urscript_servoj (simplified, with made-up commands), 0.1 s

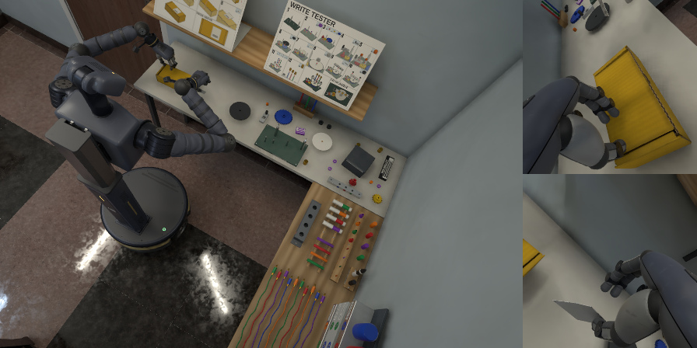R joints 49 35 -48 131 17 -101 50, 518 -141 957, 31 -11 -94, 95 9 30, 35, tips 15 19 124, 23 68 125, 6 69 125, -10 40 65, -21 39 58. L joints 67 36 -63 81 96 -70 -52, 585 112 882, 9 -4 -100, -5 100 -4, 29, tips 15 -25 124, 24 -69 126, 6 -68 125, -10 -40 66, -21 -39 60. Torso joints 626. Base. Camera -409 -750 2324, 42 9 -90, 44 -89 12
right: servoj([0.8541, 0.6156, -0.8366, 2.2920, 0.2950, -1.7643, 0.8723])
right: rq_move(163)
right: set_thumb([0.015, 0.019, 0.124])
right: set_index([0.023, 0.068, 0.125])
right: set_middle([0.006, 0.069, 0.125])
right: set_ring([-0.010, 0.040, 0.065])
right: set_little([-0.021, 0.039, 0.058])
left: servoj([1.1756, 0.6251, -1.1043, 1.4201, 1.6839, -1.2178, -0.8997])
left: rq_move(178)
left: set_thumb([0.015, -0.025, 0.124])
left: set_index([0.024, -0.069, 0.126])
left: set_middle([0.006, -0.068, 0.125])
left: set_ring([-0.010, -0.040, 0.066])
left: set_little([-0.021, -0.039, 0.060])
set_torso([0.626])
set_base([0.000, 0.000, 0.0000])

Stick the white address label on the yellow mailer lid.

right: servoj([0.8629, 0.4898, -1.0124, 2.2592, -0.0217, -1.8000, 0.9378])
right: rq_move(199)
right: set_thumb([0.016, 0.029, 0.122])
right: set_index([0.023, 0.064, 0.123])
right: set_middle([0.006, 0.066, 0.123])
right: set_ring([-0.010, 0.040, 0.062])
right: set_little([-0.020, 0.039, 0.056])
left: servoj([1.1700, 0.6397, -1.0979, 1.4223, 1.6908, -1.2257, -0.9130])
left: rq_move(179)
left: set_index([0.024, -0.068, 0.125])
set_base([0.000, 0.000, -0.0003])
